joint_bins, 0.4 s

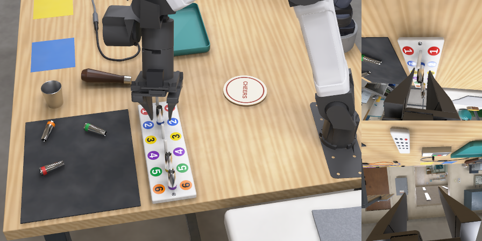R joints -41 -70 156 34 42 -31, 263 -327 140, 93 18 -32, -24 96 -14, 75. L joints 13 20 100 64 115 97, 401 252 36, 5 42 -91, -99 12 0, 33. Camera 374 1004 794, -1 -69 -72, -100 4 -3

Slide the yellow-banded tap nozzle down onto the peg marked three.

128 128 128 128 128 128 255 115 119 104 161 126 129 111
